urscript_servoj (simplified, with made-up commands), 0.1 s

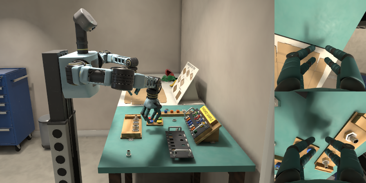R joints 91 37 -105 104 94 -71 -143, 429 -93 62, -8 11 -99, -88 -48 1, 24, tips 19 -20 131, 19 20 131, -19 20 131, -19 -20 131. L joints 121 93 -127 139 -96 87 -115, 317 308 111, 0 0 -100, -95 -30 0, 24, tips 19 20 131, 19 -20 131, -19 -20 131, -19 19 131. Torso joints 722. Base. Camera 394 -1336 561, -3 97 -26, 100 2 -3
right: servoj([1.5949, 0.6462, -1.8402, 1.8226, 1.6429, -1.2445, -2.4953])
right: rq_move(199)
right: set_thumb([0.019, -0.020, 0.131])
right: set_index([0.019, 0.020, 0.131])
right: set_middle([-0.019, 0.020, 0.131])
right: set_ring([-0.019, -0.020, 0.131])
left: servoj([2.1064, 1.6148, -2.2132, 2.4311, -1.6726, 1.5171, -2.0080])
left: rq_move(200)
left: set_thumb([0.019, 0.020, 0.131])
left: set_index([0.019, -0.020, 0.131])
left: set_middle([-0.019, -0.020, 0.131])
left: set_ring([-0.019, 0.019, 0.131])
set_torso([0.722])
set_base([0.000, 0.000, 0.0000])

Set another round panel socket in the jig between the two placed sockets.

right: servoj([1.5889, 0.5003, -1.8460, 1.4915, 1.6568, -1.2719, -2.4699])
right: set_thumb([0.019, -0.021, 0.131])
left: servoj([2.1067, 1.6154, -2.2131, 2.4304, -1.6716, 1.5171, -2.0092])
left: rq_move(199)
left: set_ring([-0.019, 0.019, 0.130])
set_base([0.000, 0.000, -0.0002])
